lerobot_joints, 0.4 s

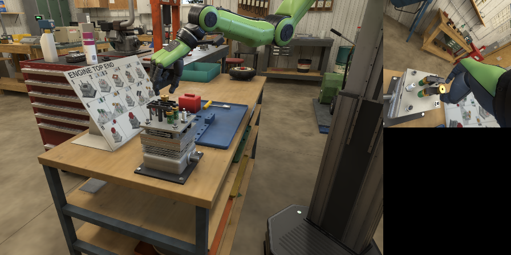R joints 33 7 70 -62 -11, 681 -241 1054, 8 -22 -97, 99 10 6, 18, tips 15 23 125, 16 70 126, 6 43 74, -10 40 66. Torso joints 923. Base. Camera 969 365 1240, -48 -77 -42, -85 53 -1
{"j1.pos": 33.4, "j2.pos": 6.7, "j3.pos": 70.3, "j4.pos": -61.8, "j5.pos": -11.0, "grip.pos": 19, "thumb_x.pos": 14.9, "thumb_y.pos": 23.2, "thumb_z.pos": 124.9, "index_x.pos": 15.6, "index_y.pos": 70.1, "index_z.pos": 125.8, "middle_x.pos": 6.4, "middle_y.pos": 43.3, "middle_z.pos": 74.2, "ring_x.pos": -9.9, "ring_y.pos": 40.5, "ring_z.pos": 66.2, "t1.pos": 923.4, "forward.pos": 0.0, "left.pos": 0.0, "turn_left.pos": 0.0}

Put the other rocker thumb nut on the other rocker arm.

{"j1.pos": 36.6, "j2.pos": 8.2, "j3.pos": 77.1, "j4.pos": -74.0, "j5.pos": -7.2, "grip.pos": 20, "thumb_x.pos": 15.1, "thumb_y.pos": 22.5, "thumb_z.pos": 124.9, "index_x.pos": 14.6, "index_y.pos": 71.1, "index_z.pos": 125.8, "middle_x.pos": 6.4, "middle_y.pos": 43.4, "middle_z.pos": 74.4, "ring_x.pos": -9.9, "ring_y.pos": 40.5, "ring_z.pos": 66.3, "t1.pos": 923.5, "forward.pos": 0.0, "left.pos": 0.0, "turn_left.pos": 0.0}
